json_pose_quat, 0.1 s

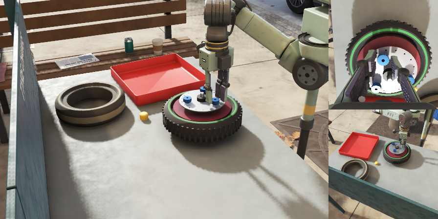R 594 34 1013, 0 0 -100, 98 20 0, 30. Camera 1036 962 1547, -25 -83 -49, -95 31 -4
{"arm": {"position": [0.594, 0.034, 1.013], "rotation": [0.001, -0.632, -0.775, -0.001], "gripper": 0.030}}

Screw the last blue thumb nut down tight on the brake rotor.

{"arm": {"rotation": [0.001, -0.406, -0.914, -0.001], "gripper": 0.038}}
